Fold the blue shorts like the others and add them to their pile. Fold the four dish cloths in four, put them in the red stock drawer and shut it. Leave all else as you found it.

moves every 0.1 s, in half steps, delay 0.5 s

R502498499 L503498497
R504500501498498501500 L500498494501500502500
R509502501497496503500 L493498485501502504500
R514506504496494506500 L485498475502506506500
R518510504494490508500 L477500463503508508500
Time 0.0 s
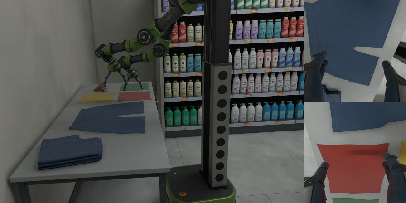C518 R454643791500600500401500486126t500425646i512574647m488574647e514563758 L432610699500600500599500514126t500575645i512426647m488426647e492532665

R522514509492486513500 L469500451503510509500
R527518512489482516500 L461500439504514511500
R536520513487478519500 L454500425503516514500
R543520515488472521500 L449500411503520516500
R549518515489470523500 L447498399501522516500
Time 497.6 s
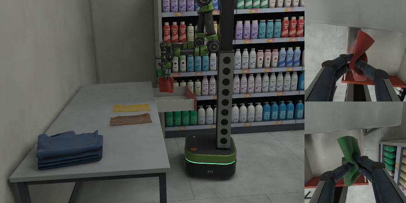C518 R519629903490599499494500600000t500491644i512503646m488503646e609567907 L525629815489599499493500600000t500505644i512492646m488492646e618565796

R504552499e500548500 L502552499e500550500
R502560499e498554501 L502560499e498554501
R503562501e498554501 L502562499e498554501
R501556502e498554501 L502556499e500554500
R502552499e498554501 L502554499e500554500
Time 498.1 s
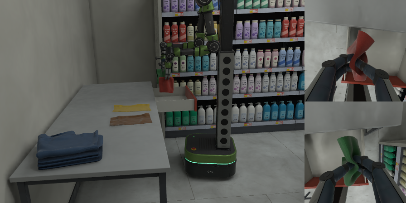C518 R519631903489599499494500600000t500491644i512503646m488503646e609569907 L525631815489599499493500600000t500505644i512492646m488492646e618567796

R502544499e498554501 L502546499e500554500
R502530499e500546500 L502532499e502546499
hold
hold
hold
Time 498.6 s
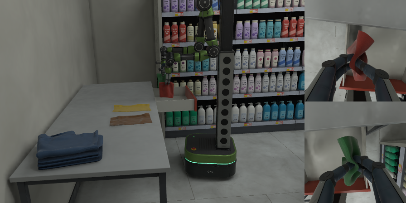C518 R519643903489599499494500600000t500491644i512503646m488503646e609580907 L525643815489599499493500600000t500505644i512492646m488492646e618578796

hold
L503500501
hold
R502500499
hold
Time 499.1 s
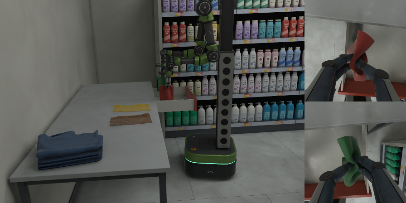C518 R519648903489599499494500600000t500491644i512503646m488503646e609585907 L525648815489599499493500600000t500505644i512492646m488492646e619584796

hold
hold
hold
hold
hold
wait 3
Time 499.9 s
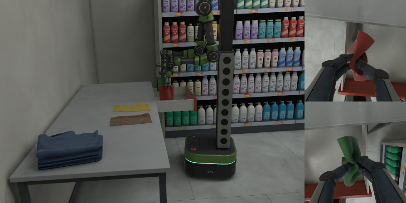C518 R520648903489599499494500600000t500491644i512503646m488503646e609585907 L525648815489599499493500600000t500505644i512492646m488492646e619584796

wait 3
L502504499
R501498502 L503510501498500501500
R501498504 L504516505
R501496504 L506524506496500499500
R502496506 L507532508494500500500
R502494506 L505538509494500500500
R501494508 L504546511491500499500
R501492508 L504554511489500499500
R501492510 L502560512485500499500
R501492510 L502562512481498500500
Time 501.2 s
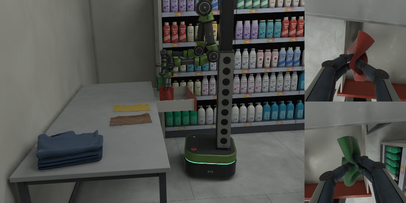C518 R519648904489599499494500600000t500491644i512503646m488503646e609585907 L526652816490599497493502600000t500505644i512492646m488492646e618584796

R501494510 L501556515479498501500
R501494510 L501550521478498499500
R501492510 L500542532480500498500
R501492510 L498536545480500498500
R501492508 L499534553480500496500
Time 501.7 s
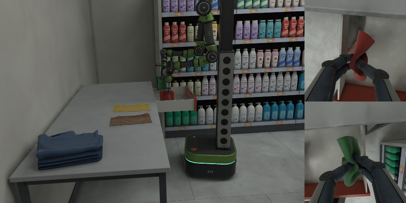C518 R519646906489599499494500600000t500491644i512503646m488503646e609585907 L526663818491599488493511599000t500505644i512492646m488492646e615584794

R501492508 L497532560480498496500
R501492510 L499532559482498497500
R501494510 L498532558485498499500
R501494510 L499534553485500499500
R501492508 L498536551487500498500
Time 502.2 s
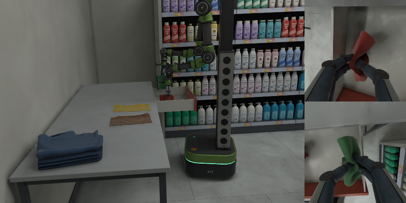C518 R519645908489599499494500600000t500491644i512503646m488503646e609585907 L526672825492596473493526596000t500505644i512492646m488492646e607585793

R501492508 L498536549487500498500
R501492510 L499538547489498497500
R503494509 L499540547491498497500
R503494509 L500542544493500498500
R503494508 L498540539495500497500
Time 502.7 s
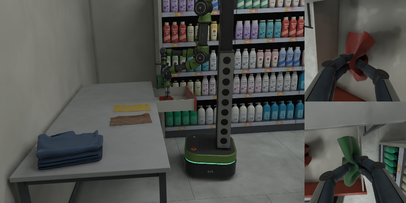C518 R519644910489599499494500600000t500491644i512503646m488503646e608585908 L525679836494592462492538592000t500505644i512492646m488492646e596586799

R503492508 L501538534496500499500
L499532528
R501494504 L501528521497500499500
R501496504 L499520517
L502516512
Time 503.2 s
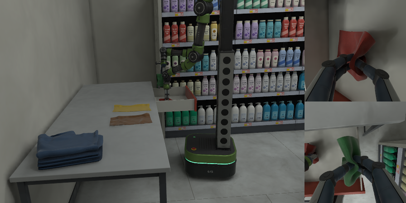C518 R519643912489599499494500600000t500491644i512503646m488503646e608585908 L524688845496589455493545589000t500505644i512492646m488492646e584584809

hold
R502498499
hold
hold
hold
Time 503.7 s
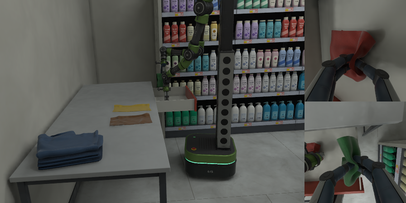C518 R519642913489599499494500600000t500491644i512503646m488503646e607585908 L524694850497588453493547588000t500505644i512492646m488492646e577581816

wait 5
R501498502 L501498497496500501500
R502498506 L501496497494500500500
R501496510 L501492497489500499500
R501496515 L501488497487498500500
R500494519501500502500 L501484496483498499500
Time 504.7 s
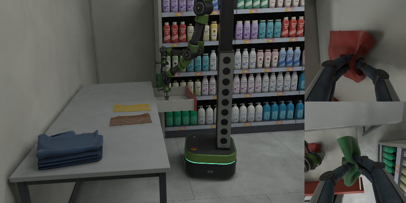C518 R519642913489599499494500600000t500491644i512503646m488503646e607585908 L524694850497588453493546588000t500505644i512492646m488492646e576581817

R501494523 L501482496481500500500
R500492525499498504500 L502480493478500499500
R500492525 L500480494478500499500
R499494523 L502480493478500499500
R501494521501500502500 L501482496481500500500
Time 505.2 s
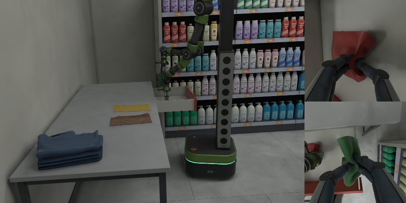C518 R519642916489599499494500600000t500491644i512503646m488503646e607585909 L524693850498585447493553585000t500505644i512492646m488492646e575580819

R501496516 L503486495485498499500
R501496510 L501490497489498499500
hold
R501498502 L501496497
hold
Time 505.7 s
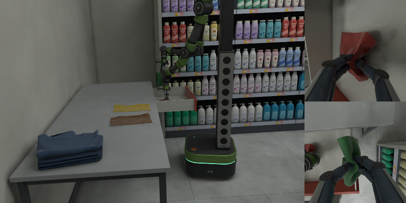C518 R519641921487599499493500600000t500491644i512503646m488503646e606585909 L524689849498576435493565576000t500505644i512492646m488492646e571577825

hold
hold
hold
L502498499
hold
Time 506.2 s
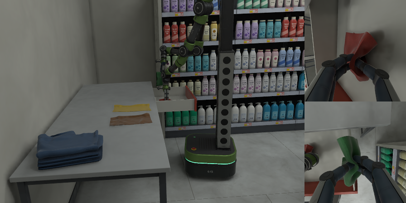C518 R518640923487599499493500600000t500491644i512503646m488503646e606585910 L524688848499573432493568573000t500505644i512492646m488492646e569575828

hold
hold
hold
hold
hold
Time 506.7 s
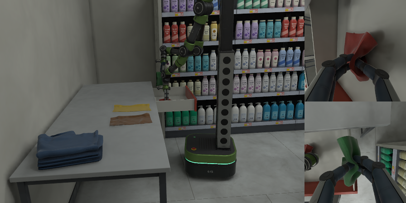C518 R518640923487599499493500600000t500491644i512503646m488503646e606585910 L524688848499573432493568573000t500505644i512492646m488492646e569575828

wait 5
L503494495
L503488495
L501482491
L501474489
L503468484498500501500
L504462480
L504456475
L503452472
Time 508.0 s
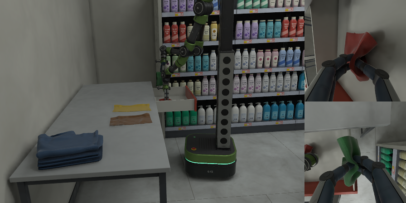C518 R518640923487599499493500600000t500491644i512503646m488503646e606585910 L524687848499573432493568573000t500505644i512492646m488492646e571577826

L504450467497500499500
L503452465
L504456463496500499500
L504458461
L504460456
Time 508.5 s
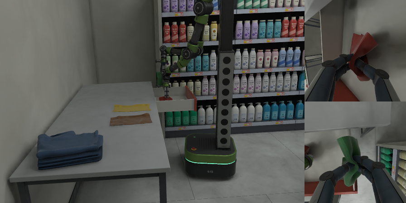C518 R518640923487599499493500600000t500491644i512503646m488503646e606585910 L524680845499573431493568573000t500505644i512492646m488492646e579581817

L504462454
L504466454498500501500
L502470457
L504476463
L504480467498500501500
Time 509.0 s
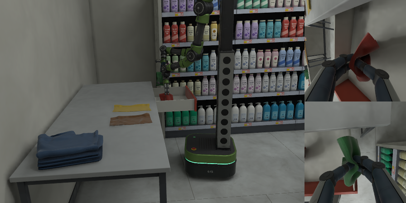C518 R518640923487599499493500600000t500491644i512503646m488503646e606585910 L525670837499572430493570572000t500505644i512492646m488492646e586584809

L504484473
L504488480
L502494487498500501500
hold
hold
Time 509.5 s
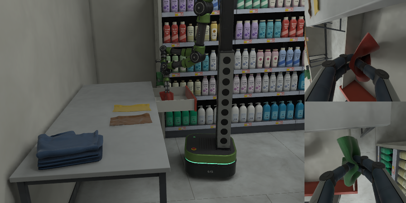C518 R518640922487599499493500600000t500491644i512503646m488503646e605585910 L525664829499571430493570571000t500505644i512492646m488492646e591585803

hold
hold
hold
hold
hold
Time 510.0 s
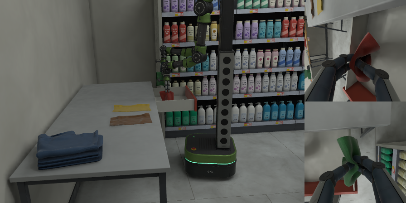C518 R518640922487599499493500600000t500491644i512503646m488503646e605585910 L526663826499571429493570571000t500505644i512492646m488492646e593585802

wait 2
L501504497
L501508497499500498500
L503516495
L501522497497500499500
L501528497
L502532499
L503532503
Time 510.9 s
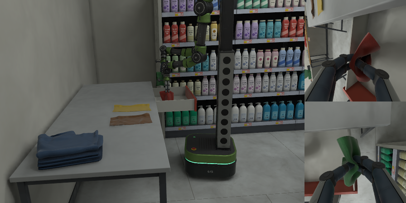C518 R518640922487599499493500600000t500491644i512503646m488503646e605585910 L526663826499571429493571570000t500505644i512492646m488492646e592585802

L502532512
L499530528500500500500
L499528540
R502498499 L499526547
L499526549502500499500
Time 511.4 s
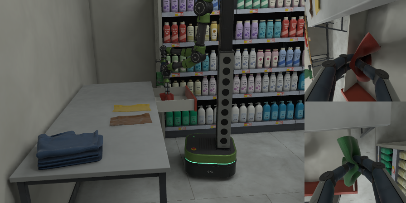C518 R518640923487599499493500600000t500491644i512503646m488503646e605585910 L526668825500570428493572569000t500505644i512492646m488492646e590585803

L498528545504500501500
L499528542506500500500
L499528540506500500500
L499528540509500501500
L500530538509500501500
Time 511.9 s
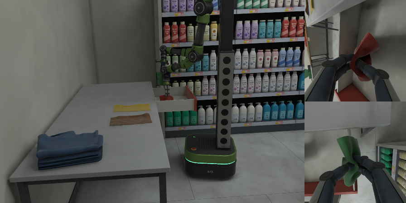C518 R518640923487599499493500600000t500491644i512503646m488503646e606585910 L525674832500569428494572569000t500505644i512492646m488492646e584584810

L499532536511500501500
L499532536513500500500
L501534534515500501500
L499532530515500501500
L500530525515500501500
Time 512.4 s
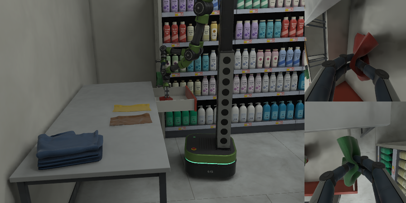C518 R518640923487599499493500600000t500491644i512503646m488503646e606585910 L525680841500572430493569572000t500505644i512492646m488492646e578581817

L499526522513500500500
L501522516511500501500
L500516513509500501500
L501512508
L500506506
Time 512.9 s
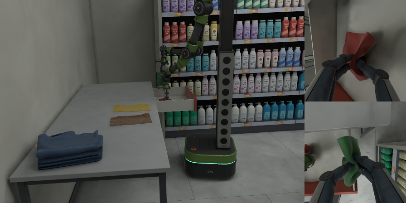C518 R518640923487599499493500600000t500491644i512503646m488503646e606585910 L524688848499578437493563578000t500505644i512492646m488492646e573578823

hold
hold
hold
hold
hold
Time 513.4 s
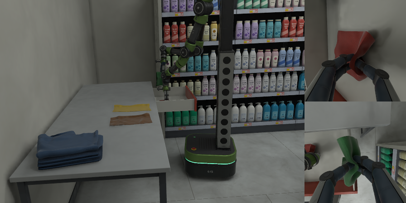C518 R518640923487599499493500600000t500491644i512503646m488503646e606585910 L524692852499581442493558581000t500505644i512492646m488492646e570576825

L501500497502500499500t500477486i500520490m500520490
L501502497504500501500t500488494i500511495m500511495
L502502499t500504500i500499499m500499499
L503500501506500500500t500509502i500496501m500496501
L501496504t500515502i500490501m500490501
L502496506506500500500t500512502i500493501m500493501
L500496506t500511500i500490500m500490500
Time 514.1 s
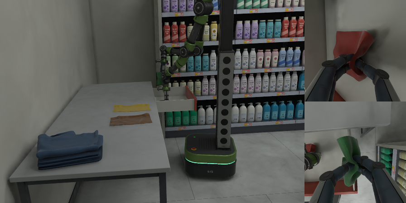C518 R518640923487599499493500600000t500491644i512503646m488503646e606585910 L524692852499582443493557582000t500505644i512492646m488492646e570576825

L500496506506500500500t500503500i500497500m500497500
L502496506t500506500i500493500m500493500
L502494506506500500500t500503500m500496500
L501494508t500507500i500492500m500492500
L501494508507500502500t500503500i500496500m500496500
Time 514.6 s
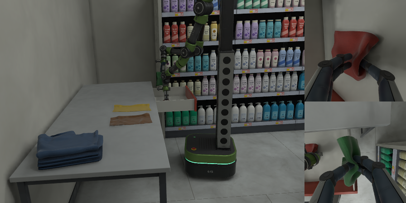C518 R518640923487599499493500600000t500491644i512503646m488503646e606585910 L524692853499584446493554584019t500520646i512483647m488483647e572578823

L501494508t500507500i500493500m500493500
L503494508504500501500
L501494510504500501500
L501494515m500498500
L500494519
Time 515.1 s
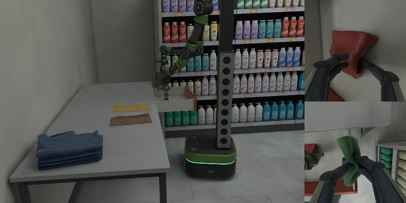C518 R518640923487599499493500600000t500491644i512503646m488503646e606585910 L524691855499586449493551586035t500527646i512475647m488475647e573578822

L499490523503500501500
L499482523504500501500
L500474519508500499500
L501464515511500501500
L501454508513502500500
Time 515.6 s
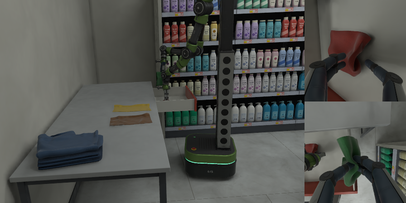C518 R518640923487599499493500600000t500491644i512503646m488503646e606585910 L524691858498587451493548587045t500532646i512470647m488470647e574579822

L501444502515502501500
L501440497517500501500
L503454495513500502500
hold
L501488497
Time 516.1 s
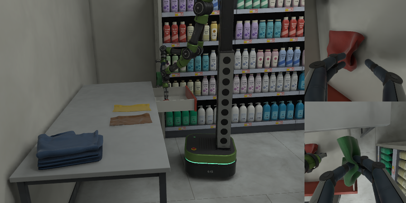C518 R518640923487599499493500600000t500491644i512503646m488503646e606585910 L523685862498590456493543590045t500532646i512470647m488470647e577580819

hold
hold
hold
hold
hold
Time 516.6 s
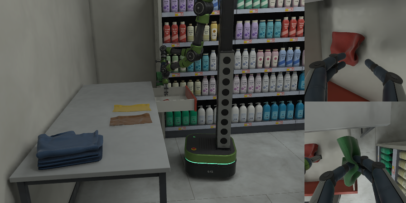C518 R519640922487599499493500600000t500491644i512503646m488503646e606585910 L523677862497593464493536593045t500532646i512470647m488470647e583583811

L503502495502500499500t500498500i500501500m500501500
L503504491504500499500t500496500i500504500m500503500
L504506486506500500500t500494499i500506499m500505499
L504508482509500501500t500497500i500504500m500503500
L507512477511500501500t500495500i500505500m500505500
L509516472511500501500t500496499i500503499m500503499
L510518467513500500500t500486496i500511497m500510498
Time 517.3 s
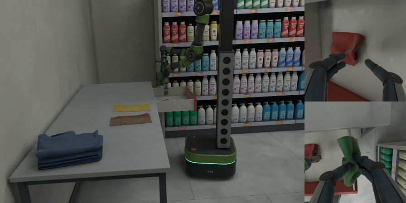C518 R518640923487599499493500600000t500491644i512503646m488503646e606585910 L523677861497593464493535593043t500530646i512471647m488471647e584583811

L509516470513500502500t500495500i500505500m500504500
L509516472513500502500m500503501
L509512476511500501500t500500502i500502501m500502501
L506510479509500501500t500497501i500504501m500503501
L503506484m500504500
